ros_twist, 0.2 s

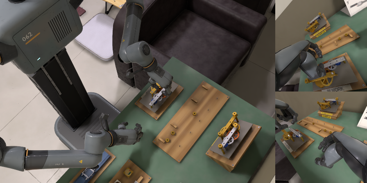R 440 20 63, -39 55 -74, 90 41 -16, 30, tips 17 23 123, 26 70 125, 6 70 125, -15 71 121. L 444 214 108, 0 -1 -100, -98 -21 0, 7, tips 17 -29 108, 25 -63 109, 6 -44 74, -13 -40 67. Base. Camera 793 -230 1158, -35 32 -88, 75 66 -7

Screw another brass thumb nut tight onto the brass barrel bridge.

right_twist: {linear: {x: 0.000, y: 0.000, z: 0.000}, angular: {x: 0.00, y: 0.00, z: 0.00}}
right_gripper: {position: 0.030}
right_thumb: {thumb_x: 0.000, thumb_y: 0.000, thumb_z: 0.000}
right_index: {index_x: 0.000, index_y: 0.000, index_z: 0.000}
right_middle: {middle_x: 0.000, middle_y: 0.000, middle_z: 0.000}
right_ring: {ring_x: 0.000, ring_y: 0.000, ring_z: 0.000}
left_twist: {linear: {x: 0.000, y: 0.000, z: 0.023}, angular: {x: 0.00, y: 0.00, z: 0.00}}
left_gripper: {position: 0.007}
left_thumb: {thumb_x: 0.000, thumb_y: 0.000, thumb_z: 0.000}
left_index: {index_x: 0.000, index_y: 0.000, index_z: 0.000}
left_middle: {middle_x: 0.000, middle_y: 0.000, middle_z: 0.000}
left_ring: {ring_x: 0.000, ring_y: 0.000, ring_z: 0.000}
cmd_vel: {linear: {x: 0.000, y: 0.000}, angular: {z: 0.00}}
